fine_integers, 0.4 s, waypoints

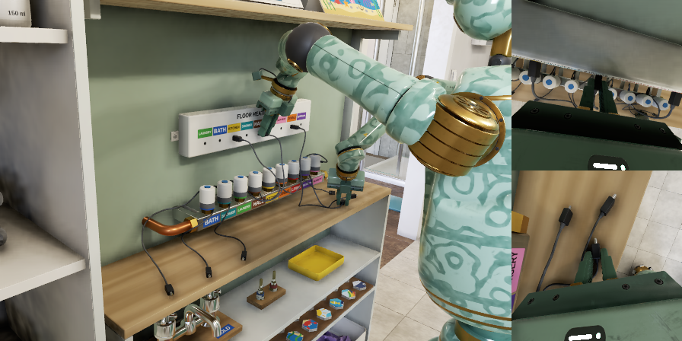R 519 -273 15, 21 -36 -91, -87 -50 0, 16. L 641 4 263, 40 1 -92, 1 -100 0, 11. Base. Camera -117 923 515, 62 -73 -30, -75 -66 5
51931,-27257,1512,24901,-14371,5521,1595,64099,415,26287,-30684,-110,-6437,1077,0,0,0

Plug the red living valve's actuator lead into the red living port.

52023,-27308,1252,26044,-12696,5763,1580,63895,438,26290,-30672,-110,-6639,582,55,-3,-1
